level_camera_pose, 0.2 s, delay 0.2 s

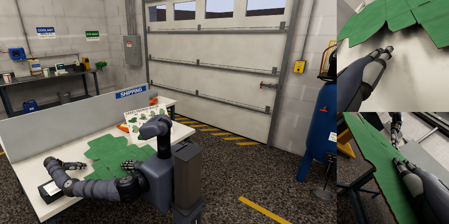R -291 996 1224, -61 76 22, -79 -60 -15, 29, tips 55 104 74, 27 144 97, 4 153 102, -17 145 97, -40 123 85. L -679 944 1141, 4 100 7, -51 8 -85, 30, tips 55 -104 75, 27 -144 97, 5 -153 102, -17 -145 97, -40 -121 87. Base. Camera 1739, -1 38 92, 100 2 0
R427749556439576522421440485029t500500500i500500500m500500500r500500500l500500500 L330736535504600507449508415030t500500500i500500500m500500500r500500500l500500500 B500500500

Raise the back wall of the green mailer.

R426749557435571526424437482030t501499500i500499500 L341740547511598515442518421029i500501500m500501500l500498498
